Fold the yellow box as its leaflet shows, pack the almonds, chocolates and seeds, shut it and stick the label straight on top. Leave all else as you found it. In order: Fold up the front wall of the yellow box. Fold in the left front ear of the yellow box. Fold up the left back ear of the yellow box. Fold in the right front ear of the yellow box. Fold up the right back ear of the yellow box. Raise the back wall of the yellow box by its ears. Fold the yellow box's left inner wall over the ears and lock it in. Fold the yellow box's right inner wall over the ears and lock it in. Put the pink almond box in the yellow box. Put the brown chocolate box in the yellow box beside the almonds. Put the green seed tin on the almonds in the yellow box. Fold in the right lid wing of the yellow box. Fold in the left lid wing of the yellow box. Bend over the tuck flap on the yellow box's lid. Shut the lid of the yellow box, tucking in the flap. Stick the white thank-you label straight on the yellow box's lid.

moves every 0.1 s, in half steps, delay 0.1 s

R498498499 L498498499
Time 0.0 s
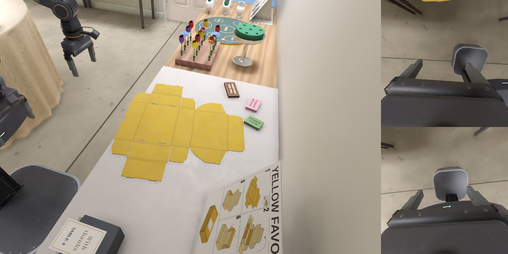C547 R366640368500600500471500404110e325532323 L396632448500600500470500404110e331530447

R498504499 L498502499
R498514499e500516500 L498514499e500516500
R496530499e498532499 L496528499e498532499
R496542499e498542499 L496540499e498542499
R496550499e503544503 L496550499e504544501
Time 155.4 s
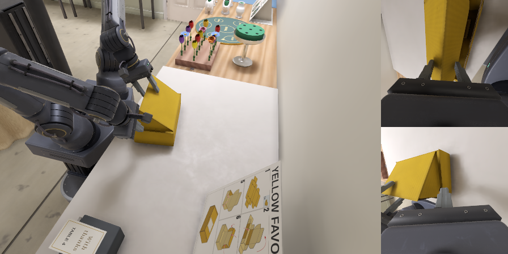C547 R464643374525588541493544411000e378560352 L466641420546589495412546508052e429557494

R529466445472504496500 L489536502501500498500
R522472457477502498500 L489534502501500509500
R513484475485502499500 L486526503503500522500
R505494491 L484516503503500533500
L484508503505498540500
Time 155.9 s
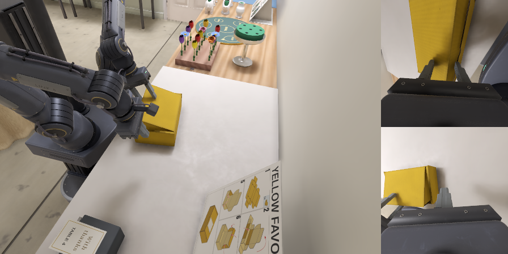C547 R470636363528593522491526404000e378560352 L463649421540592496409540509052e431557491

L485508501504498542500
L489512502504500542500
L493514502503500539500
L496512501502500529500
L497506501502500513500
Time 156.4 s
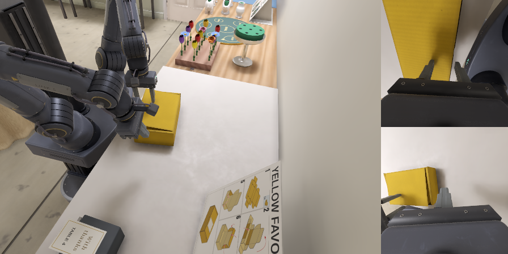C547 R470636363528593522491526404000e378560352 L460651421505600499400505509051e437558489

hold
hold
L497506501500500511500
L497514501503500522500
L499520502501500520500
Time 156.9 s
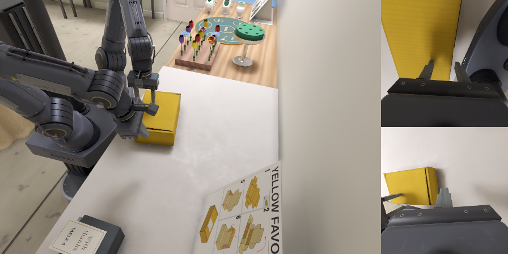C547 R470636363528593522491526404000e378560352 L460652421496600500400496509052e440559488

L499518502501500509500
L499512502
hold
L499512502
hold
R498498499500500500530 L499510502501500503479
R496498501497500501500 L499502502
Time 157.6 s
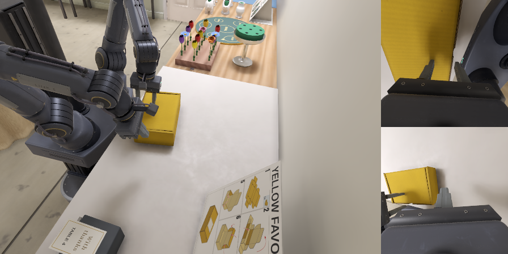C547 R470636363528593522491526404000e378560352 L460654421491600501401491509051e443560486

R490496503495500502500 L499490502
R487494506495498502500 L501474504499496502500
R483492505492498504500 L499464508498490499500
R482492504492500505500 L499464521499472496500
R481494506492500505500 L500468534498454493500
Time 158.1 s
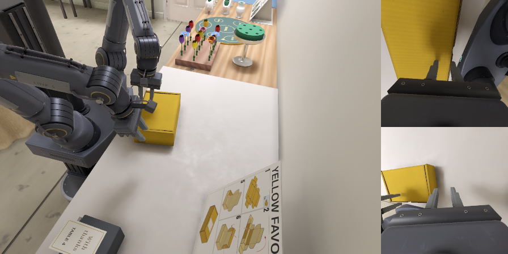C547 R467636363526595519491522403030e377561351 L461649422490599500401490506030e441559488

R481494506492500504500 L502472546498442493500
R481494506492500504500 L503476550498438493500
R482492504492500505500 L503476550498436493500
R482494504492500505500 L501476549498436493500
R483494505492498505500 L503476550499436491500
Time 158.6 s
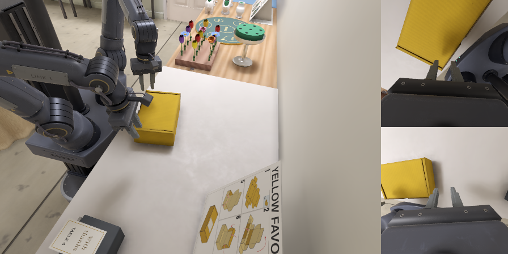C547 R463634364521597512490514401030e374561351 L461642433497600495410495457030e428558501

R481494506492498505500 L503476550499436491500
R483492505492500504500 L503476550498436493500
R482492504492500504500 L502476552498434493500
R481494506492500505500 L504476553498434493500
R483494505492500505500 L504476548498438493500
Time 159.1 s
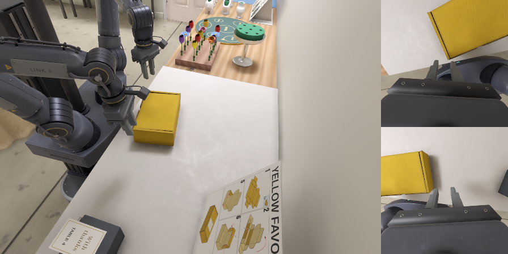C547 R458632365517598504491506401030e372562350 L462636446507600495451499413030e414561512

R486494503492500504500 L502480541500448494500
R489496502495500502500 L500484534500460494500
R493498502 L501492520501476498500
L500498506500492500500
hold
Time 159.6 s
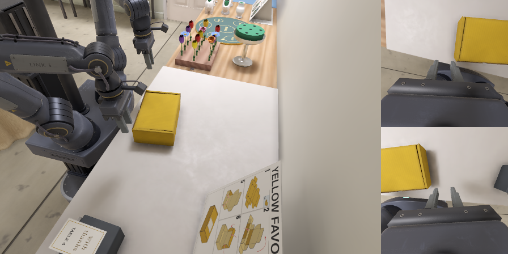C547 R455631366514599499491500400030e372562350 L463631456514599499491500400030e406564517

hold
hold
B494497499
B483492498
B470487498
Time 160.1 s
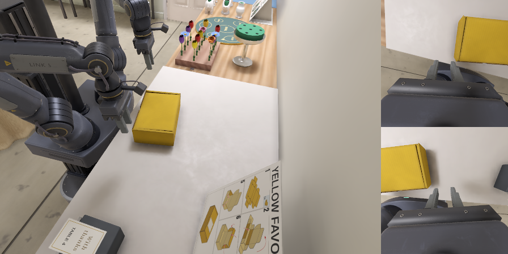C547 R454631366514599499490500400030e371562350 L462632456513599499491500400030e405564516

B458482497
B450478496
B445476495
B442474495
B443475495
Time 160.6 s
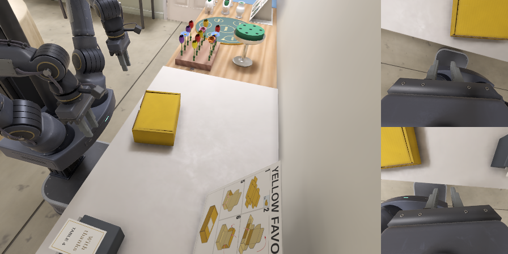C547 R426631360514599499489500401030e345562346 L435631450514599498489500401030e382564512

B445476495
B450478495
B459482496
B470487498
B482492499
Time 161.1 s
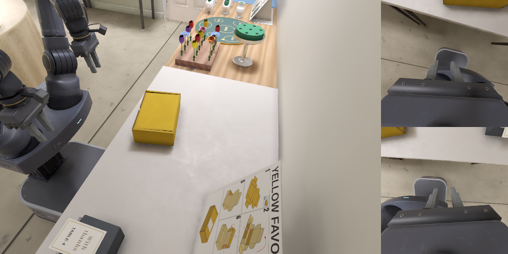C547 R396631355514599499487500401030e315562341 L407631444514599498488500401030e354564507

hold
hold
hold
hold
hold
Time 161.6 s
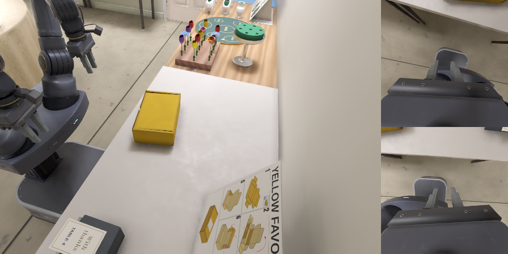C547 R394631354514599498487500401030e310562341 L405632444514599498487500401030e349564506

hold
R503500497501502498500
R512504491499508496500
R521506482499514491500
R529510472498518487500
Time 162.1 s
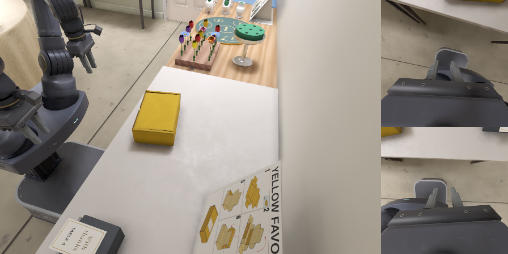C547 R396632353516599498483500401030e310562341 L405631444514599498487500401030e349564506

R539512463498524482500
R547512453497528480500
R552512445498532476500
R556512435498536471500
R556512429499538468500
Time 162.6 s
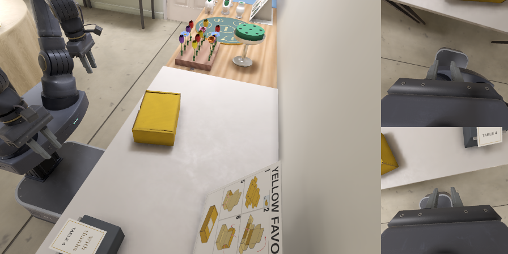C547 R408635341532594490460504409030e313561342 L405631444514599498487500401030e349564506

R556512423500538464500
R554510416501538462500
R552508410502538460500
R546504410503536456500
R535502415506532455500
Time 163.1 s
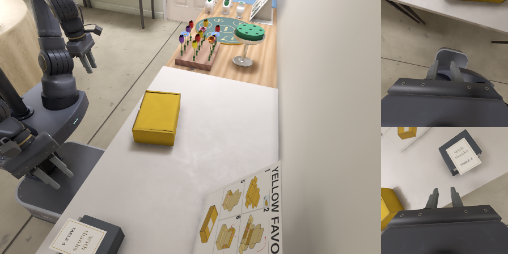C547 R422638319555580476435523427030e319560343 L405631444514599498487500401030e349564506

R528502419510528455500
R521502427514522456500
R513502435516518457500
R505502444517512459500
R497504456523508461500
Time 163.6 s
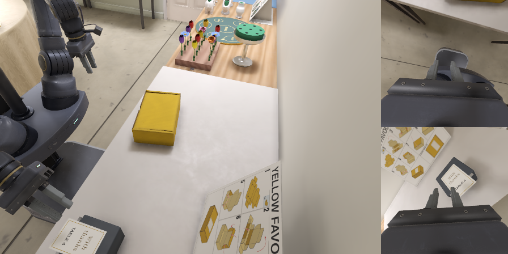C547 R429639300576557469437556447030e326559343 L405631444514599498487500401030e349564506

R489506471528504464500
R483506481529502466500
R478506490531498469500
R475506499531494473500
R471506504534494476500
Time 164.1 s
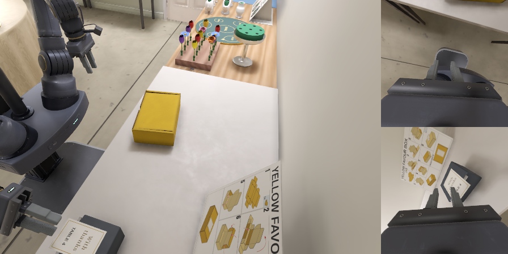C547 R424642293591536482460586468030e332561338 L405631444514599498487500401030e349564506

R469504510535492479500
R467502514532492482500
R469502516529492485500
R470502517528492487500
R471500515525492490500e514506490
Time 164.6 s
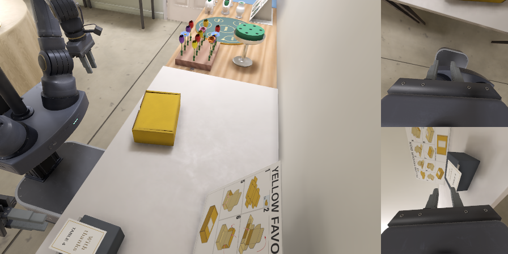C547 R417643296597525496474596491030e335563334 L405631444514599498487500401030e349564506

R474500512522494493500
R483498511517496494500
R486498508512496496500
R492498505505498498500
hold
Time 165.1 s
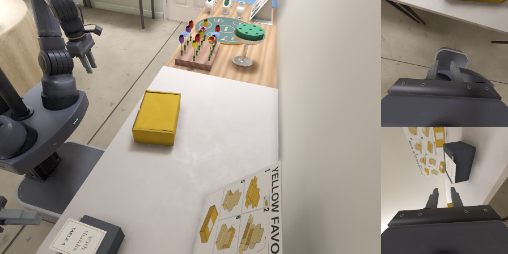C547 R412643299598520505480598506030e337564332 L405631444514599498487500401030e349564506

hold
R502500501
R504506499
R510516497500498500500
R514524492
R516528491
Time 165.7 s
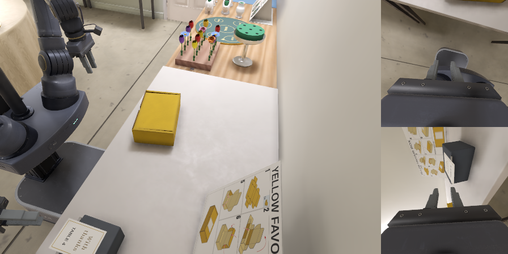C547 R413645298598520505480598506030e341566329 L405631444514599498487500401030e349564506

R518530492
R519528490
R522524491500498500500
R525516490
R529508491
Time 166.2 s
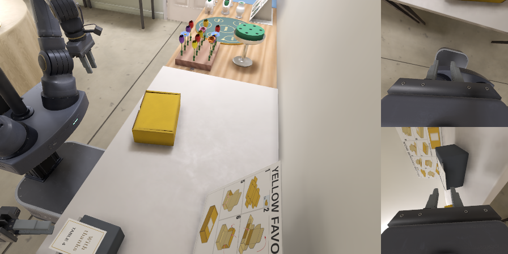C547 R419653295598520506480598506030e349572324 L405631444514599498487500401030e349564506

R531502492
R528500493
R522498493
R511498498
hold
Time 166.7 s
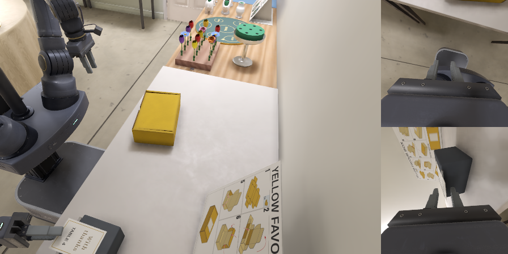C547 R426654293598520506480598506030e352573323 L405631444514599498487500401030e349564506

hold
hold
hold
R497498501500500500470
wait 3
R500498500
